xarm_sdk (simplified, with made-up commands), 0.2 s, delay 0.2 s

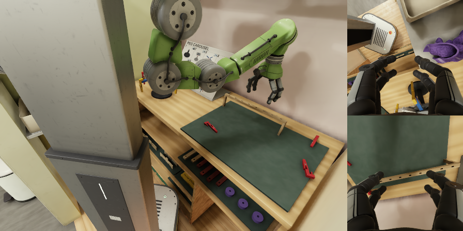R 285 -563 184, 4 -2 -100, 80 60 2, 92, tips 18 -54 147, 18 54 146, -18 53 147, -18 -54 147. L 337 170 157, 2 -5 -100, 91 41 0, 39, tips 18 27 147, 18 -27 146, -18 -27 147, -18 27 146. Base. Camera -433 -276 558, 79 12 -60, 16 -99 0
right.set_servo_cartesian([285.3, -562.8, 183.8, 178.9, 2.2, 127.0])
right.set_gripper_position(618)
right.move_thumb(18.4, -53.9, 146.9)
right.move_index(18.4, 53.8, 146.3)
right.move_middle(-18.4, 53.4, 147.0)
right.move_ring(-18.4, -53.5, 147.0)
left.set_servo_cartesian([337.4, 169.9, 157.3, 179.9, 3.2, 114.1])
left.set_gripper_position(261)
left.move_thumb(18.4, 27.4, 146.6)
left.move_index(18.4, -27.2, 146.4)
left.move_middle(-18.4, -27.1, 146.7)
left.move_ring(-18.4, 26.9, 146.2)
base.move(0.0, 0.0, 0.0)

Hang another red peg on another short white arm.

right.set_servo_cartesian([176.9, -623.8, 178.6, 180.0, 1.1, 100.8])
right.set_gripper_position(619)
right.move_thumb(18.4, -54.0, 146.9)
right.move_index(18.4, 54.5, 146.7)
right.move_middle(-18.4, 53.8, 147.0)
right.move_ring(-18.4, -53.9, 147.0)
left.set_servo_cartesian([337.3, 169.8, 157.4, 179.9, 3.1, 114.1])
left.set_gripper_position(262)
left.move_thumb(18.4, 28.3, 146.0)
left.move_index(18.4, -27.3, 146.4)
left.move_middle(-18.4, -27.5, 146.6)
left.move_ring(-18.4, 27.2, 146.3)
base.move(0.1, 0.1, 0.0)
